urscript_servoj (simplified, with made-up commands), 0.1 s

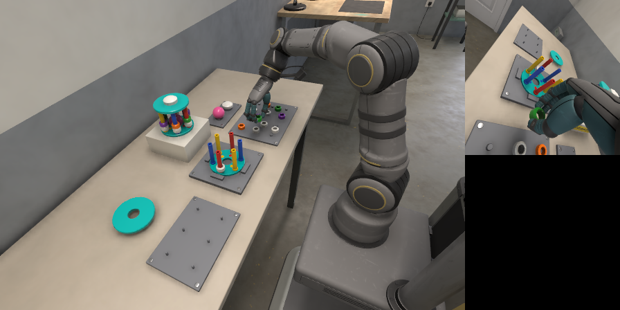R joints 14 11 -27 97 40 86 -113, 397 -136 102, 0 0 -100, 44 90 0, 19, tips 13 23 104, 18 54 105, 4 56 105. Torso joints 435. Base. Camera 163 454 545, 36 -63 -68, -90 -44 -7
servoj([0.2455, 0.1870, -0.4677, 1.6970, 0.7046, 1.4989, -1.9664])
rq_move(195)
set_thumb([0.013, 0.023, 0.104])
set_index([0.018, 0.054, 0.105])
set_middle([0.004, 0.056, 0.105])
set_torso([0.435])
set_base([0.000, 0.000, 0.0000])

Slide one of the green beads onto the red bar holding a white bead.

servoj([0.1472, 0.1492, -0.3846, 1.6742, 0.6787, 1.5217, -1.9113])
rq_move(242)
set_thumb([0.013, 0.030, 0.103])
set_index([0.017, 0.051, 0.104])
set_middle([0.004, 0.053, 0.104])
set_base([0.000, 0.000, -0.0001])
